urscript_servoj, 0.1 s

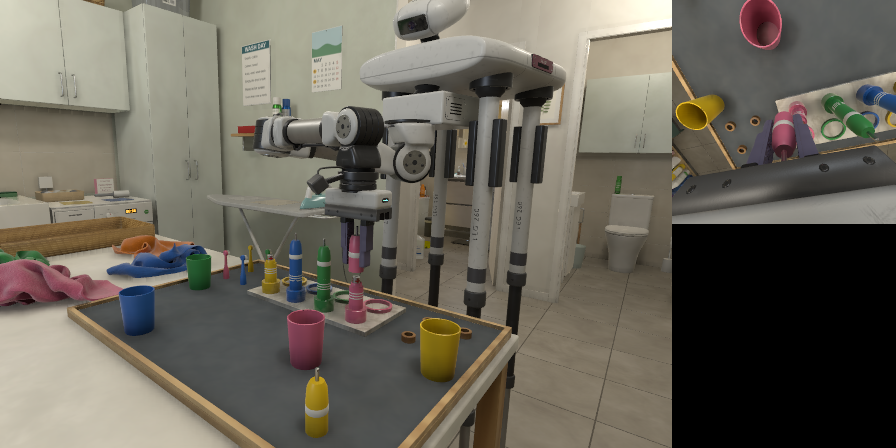R joints 33 98 -85 118 -81 90 -103, 620 196 154, 1 1 -100, 15 -99 -1, 26. Torso joints 686. Base. Camera 1090 669 333, -65 -74 -17, -75 66 2
servoj([0.5713, 1.7163, -1.4906, 2.0659, -1.4097, 1.5628, -1.7893])
rq_move(195)
set_torso([0.686])
set_base([0.000, 0.000, 0.0000])

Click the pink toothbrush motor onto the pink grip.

servoj([0.6493, 1.7156, -1.4750, 2.1699, -1.3947, 1.5624, -1.7620])
rq_move(255)
set_base([0.000, 0.000, 0.0001])
